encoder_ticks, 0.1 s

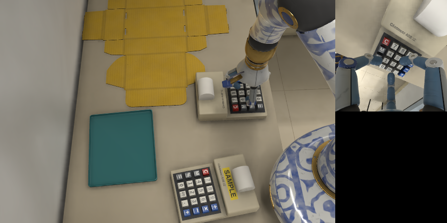R joints 29 37 -35 131 51 26 -15, 233 -295 75, 1 0 -100, -2 -100 0, 42, tips 0 -30 135, 25 14 134, -25 14 134. Torso joints 592. Base. Camera 454 247 974, 2 -48 -88, -100 4 -4
2377,2463,1651,3537,2626,2347,1879,42,0,-30,135,25,14,134,-25,14,134,592,0,0,2048

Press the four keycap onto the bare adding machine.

2354,2429,1585,3526,2556,2400,1914,69,0,-45,146,38,22,145,-38,22,145,592,0,0,2048
